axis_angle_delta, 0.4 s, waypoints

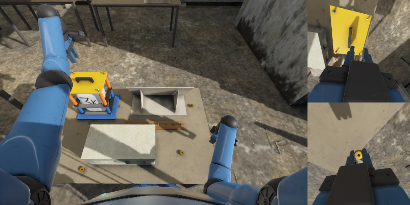R 422 -366 74, -1 0 -100, 75 -66 0, 24. L 743 434 433, 12 4 -99, 99 0 12, 28. Base. Head 0 54. Camera 113 6 909, 58 0 -82, 0 -100 0

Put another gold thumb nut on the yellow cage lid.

right position: -0.4 -0.3 0.1; rotation: 0.53 -0.85 0.00 0.5; gripper: 0.0
left position: -0.6 -0.4 0.7; rotation: 0.50 -0.87 -0.01 0.5
base: -5.8 -3.7 0.0
head: -0.4 -0.3
